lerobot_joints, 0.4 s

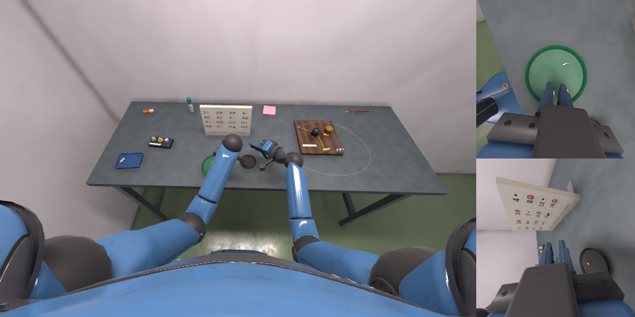R joints -2 7 95 54 -55 13, 622 -53 102, 64 68 -36, 1 -47 -88, 14. L joints -23 18 93 -22 -108 78, 537 105 47, 17 32 -93, 88 -47 0, 14. Torso joints 695. Camera 101 1 759, 55 2 -83, 3 -100 0
{"right_j1.pos": -1.6, "right_j2.pos": 6.8, "right_j3.pos": 94.8, "right_j4.pos": 53.7, "right_j5.pos": -54.7, "right_j6.pos": 13.2, "right_grip.pos": 15, "left_j1.pos": -23.4, "left_j2.pos": 18.0, "left_j3.pos": 93.0, "left_j4.pos": -22.2, "left_j5.pos": -108.1, "left_j6.pos": 78.1, "left_grip.pos": 15, "t1.pos": 695.4}

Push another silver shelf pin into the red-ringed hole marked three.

{"right_j1.pos": -1.1, "right_j2.pos": 6.8, "right_j3.pos": 94.8, "right_j4.pos": 54.1, "right_j5.pos": -55.1, "right_j6.pos": 12.7, "right_grip.pos": 15, "left_j1.pos": -23.5, "left_j2.pos": 18.0, "left_j3.pos": 92.8, "left_j4.pos": -22.0, "left_j5.pos": -107.7, "left_j6.pos": 78.2, "left_grip.pos": 15, "t1.pos": 695.4}
